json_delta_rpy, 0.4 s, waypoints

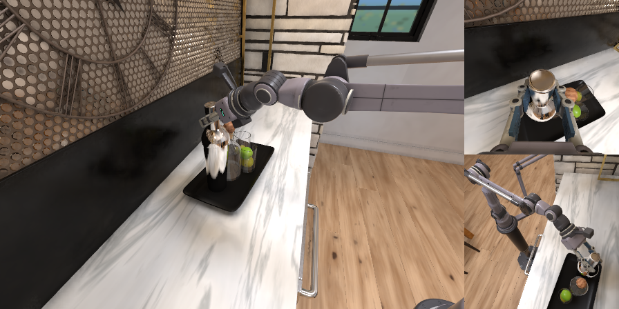R 590 263 252, 81 21 -54, 30 -95 9, 36. Camera 80 442 491, 75 -36 -55, -43 -90 0

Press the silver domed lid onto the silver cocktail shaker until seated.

{"arm": {"position": {"x": 0.1, "y": -2.6, "z": -7.8}, "rotation": {"roll": 5.1, "pitch": 1.8, "yaw": 0.2}, "grip": 0.00}}
